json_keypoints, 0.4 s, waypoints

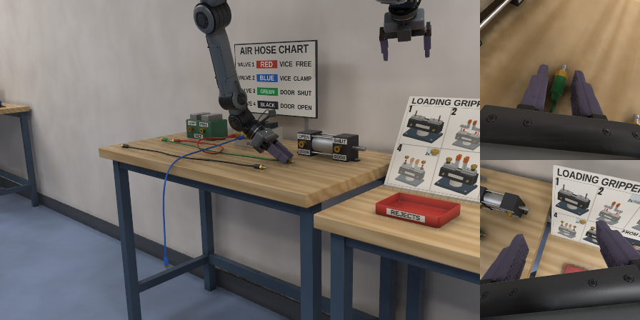R 274 -158 1206, 65 16 -75, 31 -95 6, 94. L 296 246 870, 17 -78 -60, -98 -21 0, 34. Base. Camera -1043 -644 1230, 76 62 -22, 62 -78 -4
{"right": {"points": [196.3, -177.6, 1295.1, 256.3, -103.8, 1202.4, 291.5, -212.0, 1209.0]}, "left": {"points": [276.4, 339.9, 942.0, 270.0, 240.4, 870.1, 322.7, 251.6, 869.9]}, "base": [0.0, 0.0, 0.000]}

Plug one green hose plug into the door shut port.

{"right": {"points": [196.4, -177.6, 1295.1, 256.4, -103.8, 1202.4, 291.5, -212.0, 1209.0]}, "left": {"points": [276.4, 340.1, 942.2, 285.3, 243.9, 870.1, 307.6, 248.7, 870.1]}, "base": [0.2, 0.0, 0.000]}
